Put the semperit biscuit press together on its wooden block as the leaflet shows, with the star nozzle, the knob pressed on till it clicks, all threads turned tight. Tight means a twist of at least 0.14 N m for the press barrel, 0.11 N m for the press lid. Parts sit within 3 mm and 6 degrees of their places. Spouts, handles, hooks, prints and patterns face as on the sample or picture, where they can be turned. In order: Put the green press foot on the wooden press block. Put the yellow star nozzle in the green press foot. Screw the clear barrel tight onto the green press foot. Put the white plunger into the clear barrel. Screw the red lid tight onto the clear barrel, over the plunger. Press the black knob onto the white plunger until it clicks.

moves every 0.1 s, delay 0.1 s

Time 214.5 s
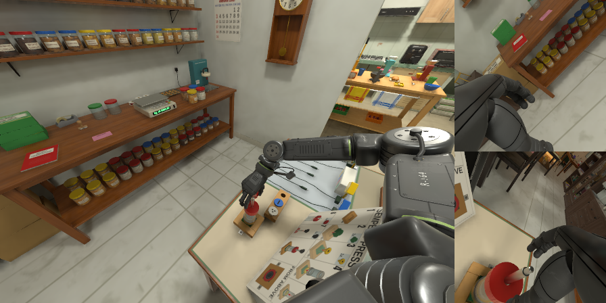C540 R521620328501600500419501441063t512502604i520577605m505577605r491534555l482533549e596553306 L356593263500600500569500428056t513495605i520427605m505426605r492466555l482467550e381564172

R501436499i500495500
R501438499500500501500t500502500i500499500m500499500
R501443498t501509500i500495500m500496499
R501453498t500502500i500498500m500498500
R501464499t501510500i500494500m500495500r500500499
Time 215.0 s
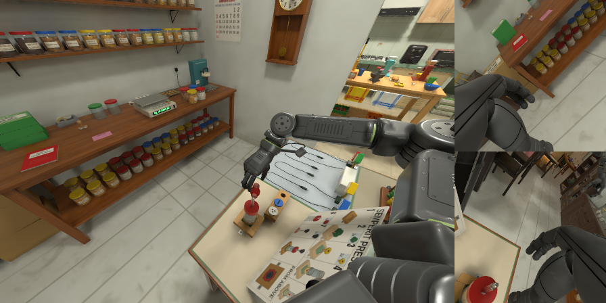C540 R521598328500600500419500441050t513509604i520571605m505572605r491534555l482532550e599547303 L356593263500600500569500428056t513495605i520427605m505426605r492466555l482467550e381564172

R501478499t500498500i501500500m500500501r500499500
Rt500497500i500501500m500501500
Ri500502500
hold
hold
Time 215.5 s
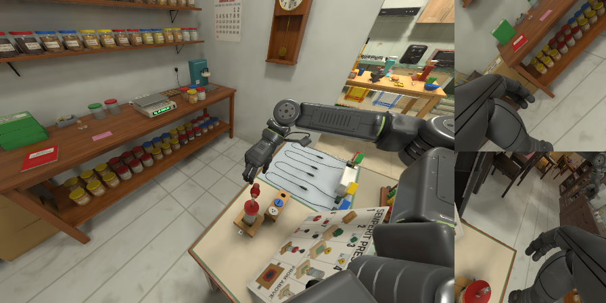C540 R521593328500600500419500441052t513507604i520571605m505572605r492533555l482532550e599546302 L356593263500600500569500428056t513495605i520427605m505426605r492466555l482467550e381564172

B500500499
B498501493
B496503483
B493506471
B490509459
R500499498 B488511449
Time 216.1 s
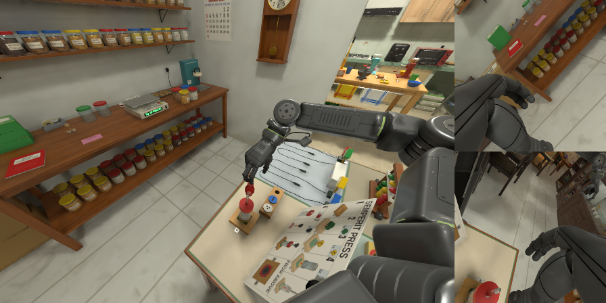C540 R521593328500600500419500441052t513507604i520571605m505572605r492533555l482532550e599546301 L356593262500600500569500428056t513495605i520427605m505426605r492466555l482467550e381564171

B486512441
B484513434
B483515428
B483516424
B482516422
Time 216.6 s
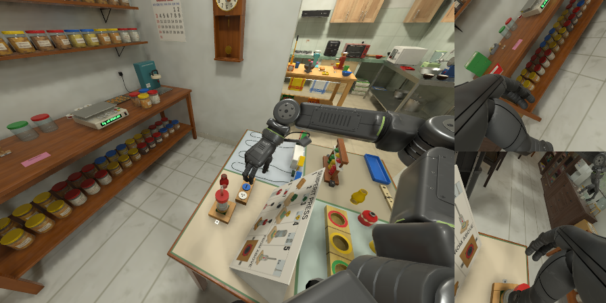C540 R521593328500600500419500441052t513507604i520571605m505572605r492533555l482532550e599546302 L356593263500600500569500428056t513495605i520427605m505426605r492466555l482467550e381564172

B482516421
B482516423
B483515427
B485514433
B486513440
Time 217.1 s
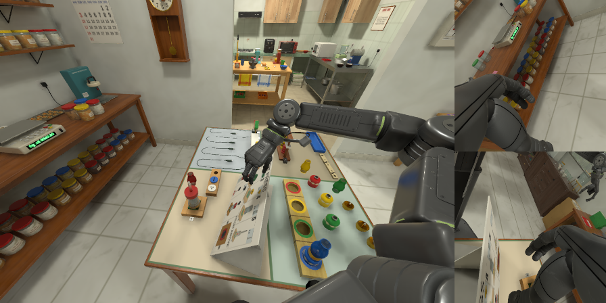C540 R521593328500600500419500441052t513507604i520571605m505572605r492533555l482532550e597546306 L356593263500600500569500428056t513495605i520427605m505426605r492466555l482467550e382564170

B488511448
B490508458
B493506469
B495504481
B498501492
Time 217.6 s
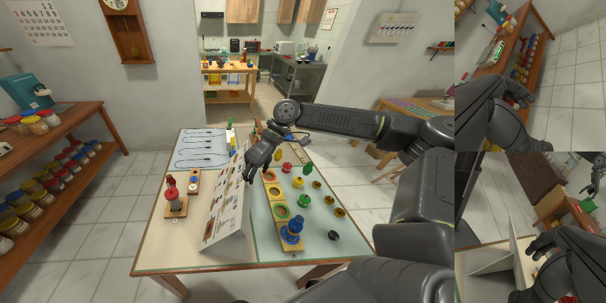C540 R521593328500600500419500441052t513507604i520571605m505572605r492533555l482532550e599546303 L356593263500600500569500428056t513495605i520427605m505426605r492466555l482467550e381564172

hold
hold
hold
hold
hold
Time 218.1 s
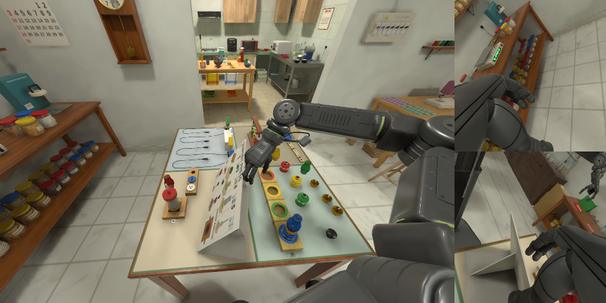C540 R521593328500600500419500441052t513507604i520571605m505572605r492533555l482532550e599546302 L356593263500600500569500428056t513495605i520427605m505426605r492466555l482467550e381564171

R508502499500503500500
R516507500500507500500
R528513500500513500500
R538517500500517500500
R546521499500520500500
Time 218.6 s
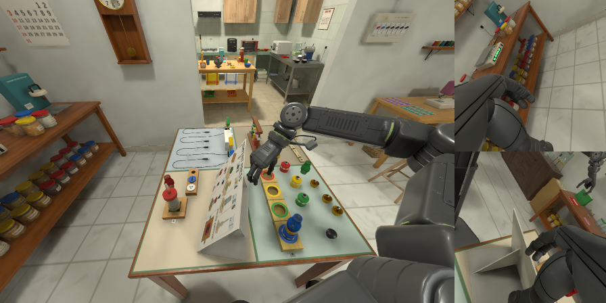C540 R530597328500600500412500453052t513507604i520571605m505572605r492533555l482532550e605550296 L356593263500600500569500428056t513495605i520427605m505426605r492466555l482467550e381564171

R551524498500522500500
R553526497500523500500
R554527496500524500500
R555526495500524500500
R555526493500524499500e518525444
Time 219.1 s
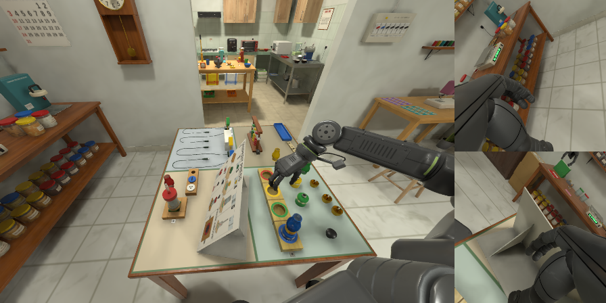C540 R549607327499600500402499481052t513507604i520571605m505572605r492533555l482532550e616560276 L356593263500600500569500428056t513495605i520427605m505426605r492466555l482467550e381564172

R556526491500524499500e514525443
R555526490500524499500
R554529488500524499500
R553531487500524499500
R553534485500523499500
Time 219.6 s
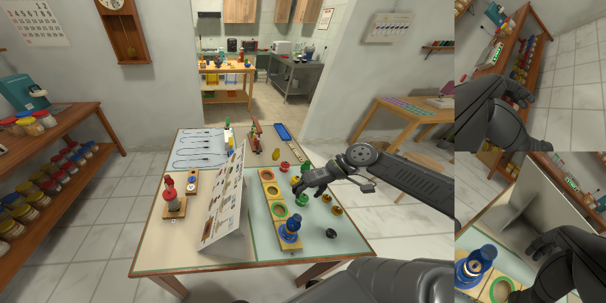C540 R571618323499600500401499514052t513507604i520571605m505572605r492533555l482532550e620568254 L356593263500600500569500428056t513495605i520427605m505426605r492466555l482467550e381564172

R553537483500523499500e497515453
R551542481500522499500
R549545481500522499500
R545549482500521500500
R542552484500520500500
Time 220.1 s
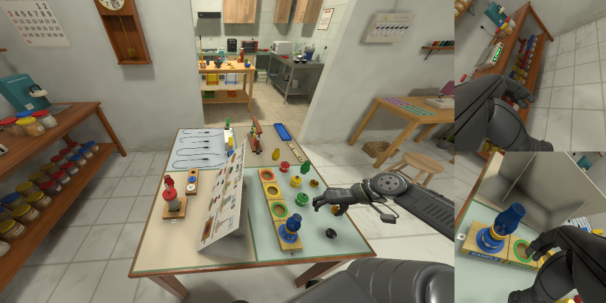C540 R591635316500600500410500544052t513507604i520571605m505572605r492533555l482532550e618574237 L356593263500600500569500428056t513495605i520427605m505426605r492466555l482467550e381564172

R538554487500519499500
R533553491500518499500e493519490
R526546494500515499500e493520495
R519536497500511499500
R511522499
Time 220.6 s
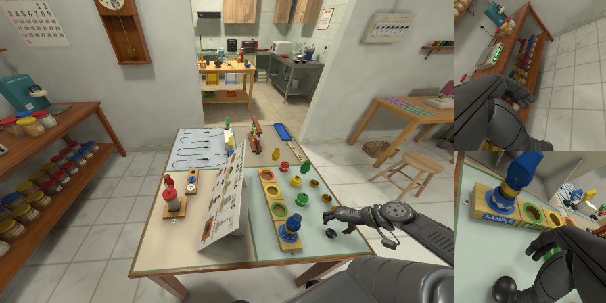C540 R603655313499600500423500564052t513507604i520571605m505572605r492533555l482532550e615581233 L356593263500600500569500428056t513495605i520427605m505426605r492466555l482467550e381564172

R505511499
R502504499
R501501500500501500500
R500500500
hold
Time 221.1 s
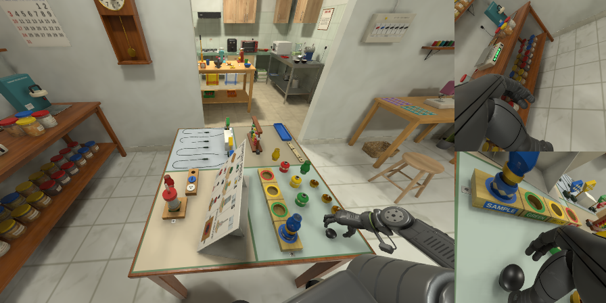C540 R605658312500600500425500566052t513507604i520571605m505572605r492533555l482532550e614582234 L356593263500600500569500428056t513495605i520427605m505426605r492466555l482467550e381564172

R499505501
R499514502
R500521502
R500523501
R500519501
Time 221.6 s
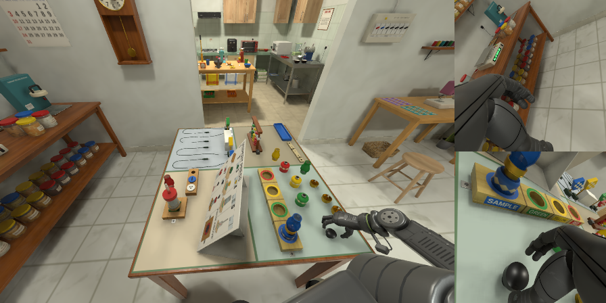C540 R605663313500600500425500566052t513507604i520571605m505572605r492533555l482532550e614585236 L356593263500600500569500428056t513495605i520427605m505426605r492466555l482467550e381564172

hold
hold
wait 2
Rt500503500i500497500m500497500
Rt500505500i500495500m500495500
Rt500505500i500495500m500495500
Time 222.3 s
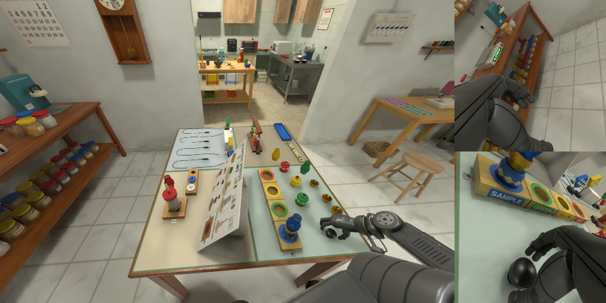C540 R605666313500600500425500566045t513510605i520568605m505569605r492533555l482532550e613586237 L356593263500600500569500428056t513495605i520427605m505426605r492466555l482467550e381564172

Rt500505500i500495500m500495500
Rt500504500i500495500m500495500
Rt500504500i500495500m500495500
Rt500504500i500495500m500495500
Rt500504500i500495500m500495500
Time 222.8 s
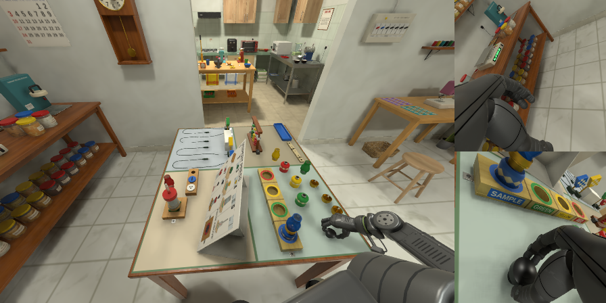C540 R605666313500600500425500566035t513515605i520562605m505562605r492533555l482532550e613586237 L356593263500600500569500428056t513495605i520427605m505426605r492466555l482467550e381564172

Rt500499500i500501500m500495500
Rt500501500i500499500m500499500
Rt501513498i499494499m500496499r500501499
Rt502523495i499489498m500492497r500500497l500500498
Rt501520495i499491498m500492497l501500498
Rt501521494i499489497m500490496r500500498
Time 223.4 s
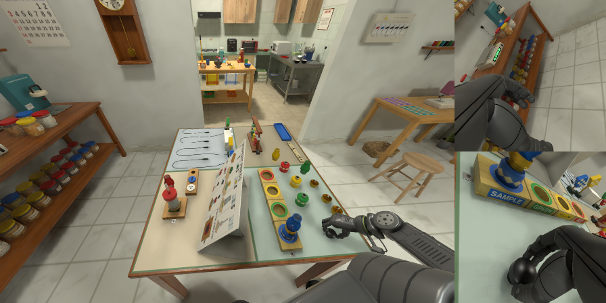C540 R605666313500600500425500566031t513517605i520561606m505560605r492534553l482532549e613586237 L356593263500600500569500428056t513495605i520427605m505426605r492466555l482467550e381564172

R500498500r500500498l501501498
R500490500r500500498
R499478500t502520495m500491497r500500498l500500498
R495462500
R489449502r500500498l500500498
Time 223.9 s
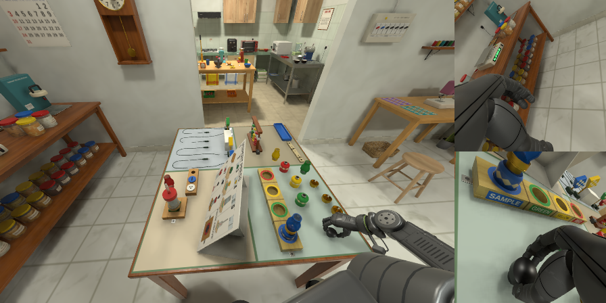C540 R604662313500600500425500566031t513517604i520560605m505559605r492534551l483533546e614583235 L356593263500600500569500428056t513495605i520427605m505426605r492466555l482467550e381564172

R478442504t502522494i498489497m500490496r500500498
R467440507t502525493i498487497m500489496e506474493
R458441509t503528491i498486496m500488495r500501498l500501499
R453443511t503529490i498485496m499487495
R451445512
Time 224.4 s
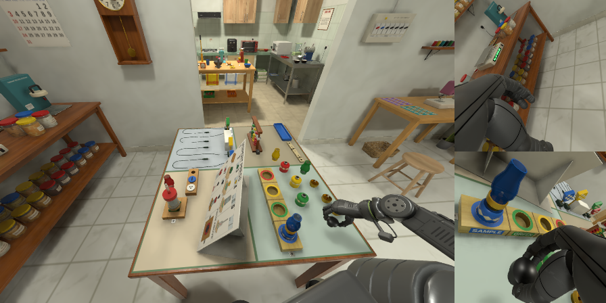C540 R594639316500600500425500566030t513517604i520560605m505559605r492534548l482534544e617572233 L356593263500600500569500428056t513495605i520427605m505426605r492466555l482467550e381564172

R449446512r500501499l500501499e505487513
R448448513
R447450514
R445452515
R443454515501500501500
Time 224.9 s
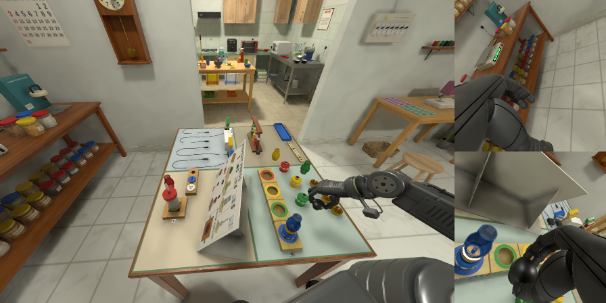C540 R574618322501600500425501566030t513517604i520561605m504559605r492535547l482535543e619566242 L356593263500600500569500428056t513495605i520427605m505426605r492466555l482467550e381564172

R442457515
R441459515
R439462515
R437464515
R434468514
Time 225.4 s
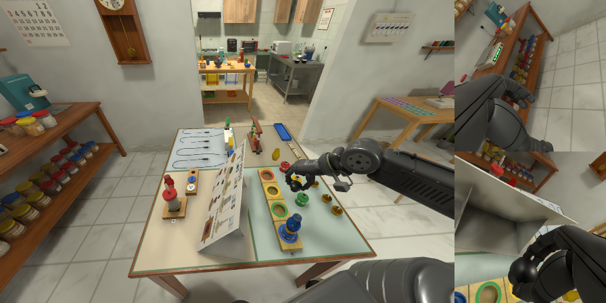C540 R550601329501600500425500566030t513517604i520561605m504559605r492535547l482535543e619561264 L356593263500600500569500428056t513495605i520427605m505426605r492466555l482467550e381564172

R432471512
R430476509
R429482507e462477569
R428489505e456475566
R428495505
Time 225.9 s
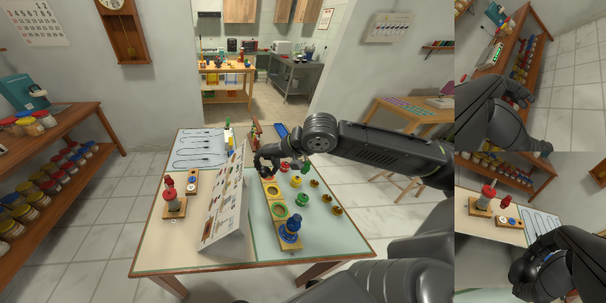C540 R523591334501600500425500566030t513517604i520561605m504559605r492535547l482535543e607552293 L356593263500600500569500428056t513495605i520427605m505426605r492466555l482467550e381564172

R428502506
R428507508
R429513509
R429517511
R431521511t502528491m501487495r499501500e432502536
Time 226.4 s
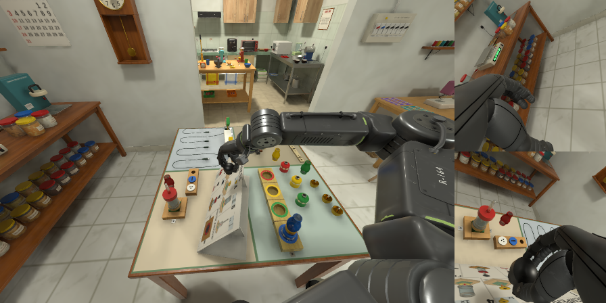C540 R494593338501600500425501566030t513517604i520561605m504559605r492535547l482535543e584546315 L356593263500600500569500428056t513495605i520427605m505426605r492466555l482467550e381564172

R432523511e430505530
R433526510e432508524
R433528509e431513519
R434530508e433514513
R435531506
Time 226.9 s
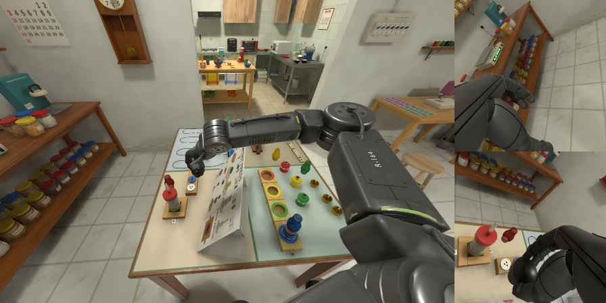C540 R466603342501600500425501566030t513517604i520560605m505559605r491536547l482535543e556549325 L356594263500600500569500428056t513495605i520427605m505426605r492466555l482467550e382564171

R436530505
R439526504
R448521503
R460516503
R477510502
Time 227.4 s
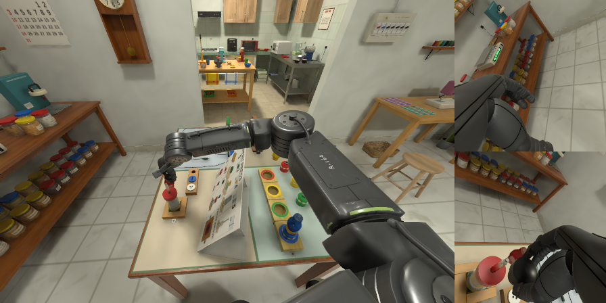C540 R439613345501600500425501566030t513517604i520560605m505559605r491536547l482535543e532556326 L357593262500600500569500428056t513495605i520427605m505426605r492466555l482467550e382564171

R490505502
hold
hold
hold
hold
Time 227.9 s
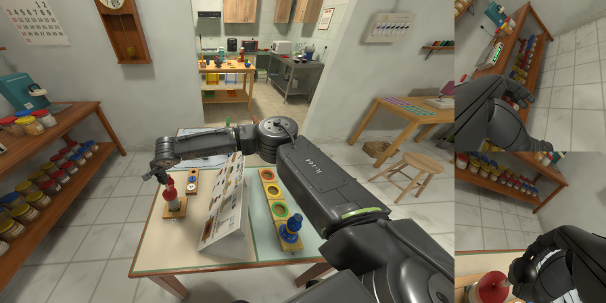C540 R436614345500600501425500566030t513517604i520560605m505559605r491536547l482535543e529557325 L357593262500600500569500428056t513495605i520427605m505426605r492466555l482467550e382564172

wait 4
R503500500
R505501501499499501500
R505503501
R505505501
R503506500499500500500
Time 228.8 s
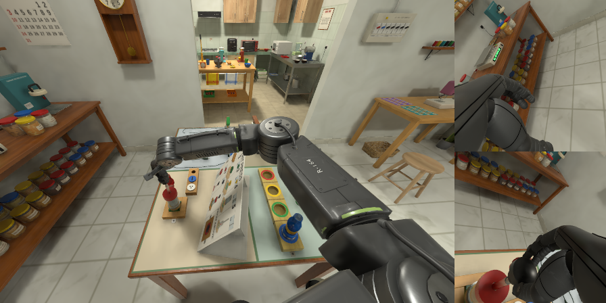C540 R437615346500600500424500566030t513517604i520560605m505559605r491536547l482535543e530558325 L357593263500600500569500428056t513495605i520427605m505426605r492466555l482467550e382564172

R502506499e498500500
R501506499 Le500498500
R501506499
R502505499
R502507499
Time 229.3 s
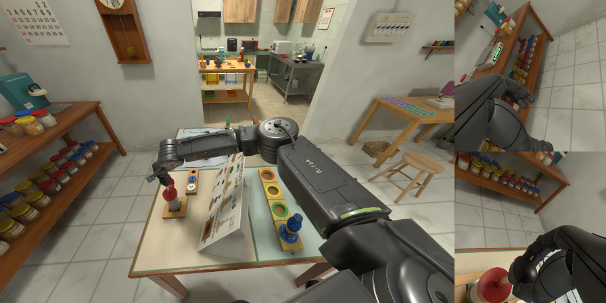C540 R437619346500600499424500566030t513517604i520560605m505559605r491536547l482535543e530558325 L357594262500600500569500428056t513495605i520427605m505426605r492466555l482467550e382564171

R502505499
hold
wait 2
R502502500t504538484i498479494m499482493
R502505500t505540482i497478493m499481492
R502507500t505540481
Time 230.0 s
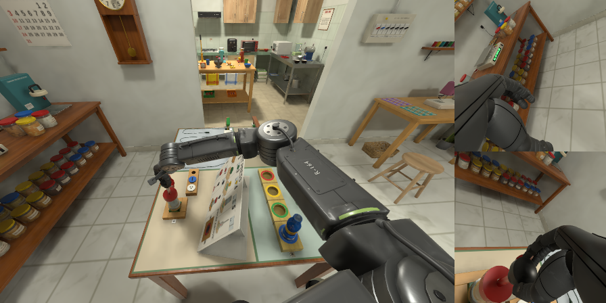C540 R437621346500600499424500566030t513517604i521560605m505559605r491536547l482535543e529559325 L357594263500600500569500428056t513495605i520427605m505426605r492466555l482467550e382565172

R501509500i497478492
R501510500
R502511500
R502512500
hold
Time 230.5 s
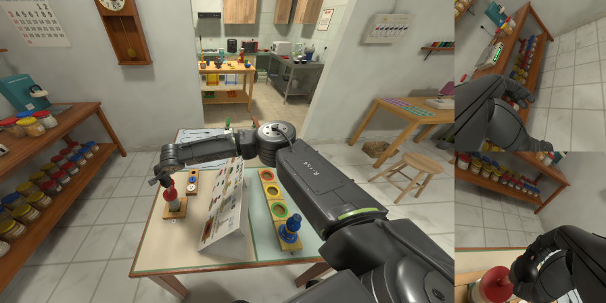C540 R437621346499600500424500566029t513518604i520560605m504559604r491536547l482535543e529560326 L356594263500600500569500428056t513495605i520427605m505426605r492466555l482467550e381565173

R502512500
R502513500
hold
hold
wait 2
R501502501
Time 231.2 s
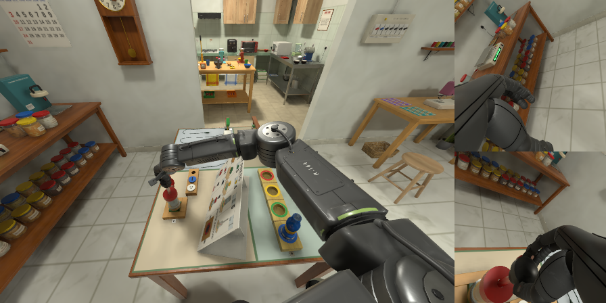C540 R437622347499600500424499566029t513518604i521560605m504559604r491536547l482535543e529561326 L356594263500600500569500428056t513495605i520427605m505426605r492466555l482467550e381565173

R502504500t503532489i498484496m500485495
Rt501511498i499494499m500495499
Rt500499500i500501500m500501500
Ri500501500
Rt500499500i500502500m500502500
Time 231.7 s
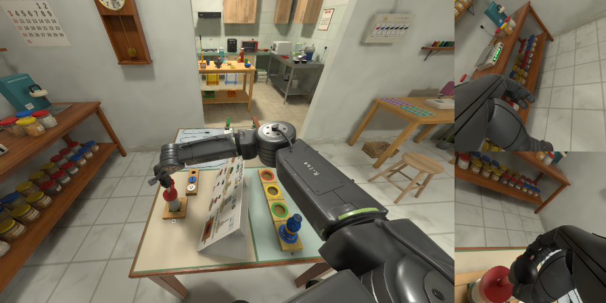C540 R437622346500600499424500566033t512515604i521562605m504560605r491536547l482535543e529561325 L357594263500600500569500428056t513495605i520427605m505426605r492466555l482467550e382564172

Rt500499500i500502500m500502500
Rt500494499i500506500m500506500r500499501l500500501
Rt500490500i500511500m500511500r500499504l501498502
Rt500492500i499508500m501508500r500499503l500499503
Rt500497501i499504500m501505500r500499506l501498504
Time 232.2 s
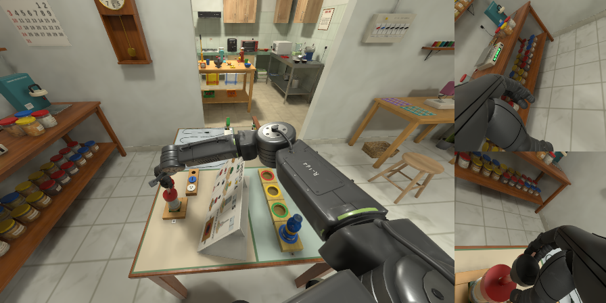C540 R437623346500600499425500566052t512506604i520572605m505570605r491535550l482533545e529561325 L357594262500600500569500428056t513495605i520427605m505426605r492466555l482467550e382565172

Rl500499505
hold
R501498499r500500502
R501492499
R501483499
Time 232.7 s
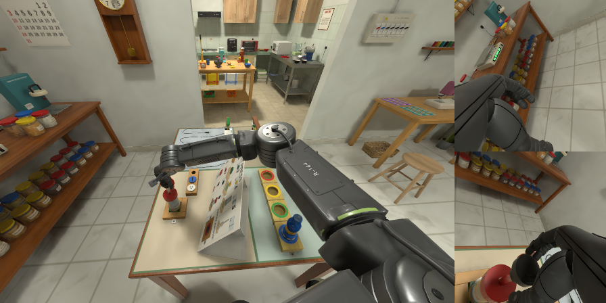C540 R437622346500600499425500566052t512507605i520572605m505571605r491534555l482532549e529560325 L357594262500600500569500428056t513495605i520427605m505426605r492466555l482467550e382565171

R502470500
R502459500
R501451500500500499500e501471499
R501449499 Le499499502
R500455499
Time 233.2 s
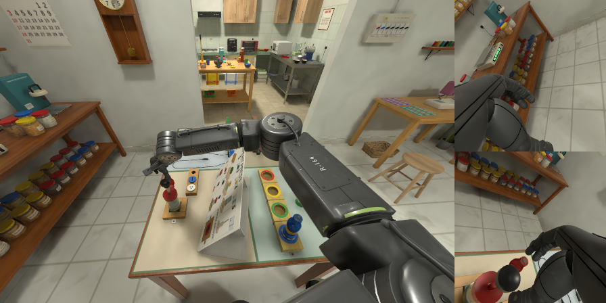C540 R437606346500600499425501566052t512507605i520572605m505571605r491534555l482532550e530551325 L357593262500600500569500428056t513495605i520427605m505426605r492466555l482467550e382565171

R501464499
R501478499
hold
hold
hold
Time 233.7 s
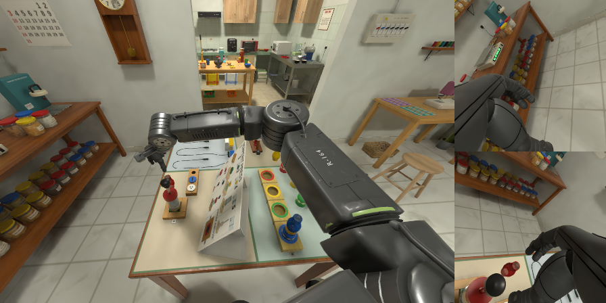C540 R437598346501600499425501566052t512507605i520572605m505571605r491534555l482532550e530547325 L357594263500600500569500428056t513495605i520427605m505426605r492466555l482467550e382565171

hold
hold
hold
hold
hold
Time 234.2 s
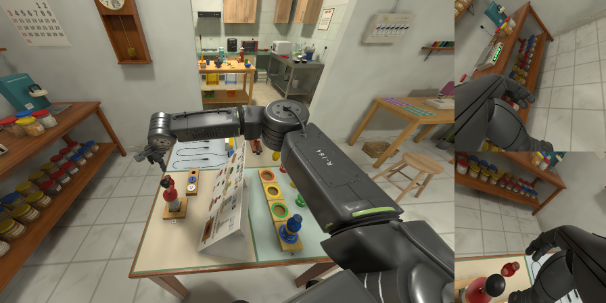C540 R437598346501600499425501566052t512507605i520572605m505571605r491534555l482532550e530547325 L357594262500600500569500428056t513495605i520427605m505426605r492466555l482467550e382565171

hold
hold
hold
hold
hold
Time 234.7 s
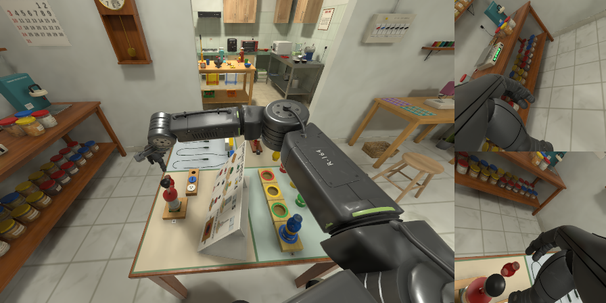C540 R437598346501600499425501566052t512507605i520572605m505571605r491534555l482532550e530547325 L357594262500600500569500428056t513495605i520427605m505426605r492466555l482467550e382565171

done
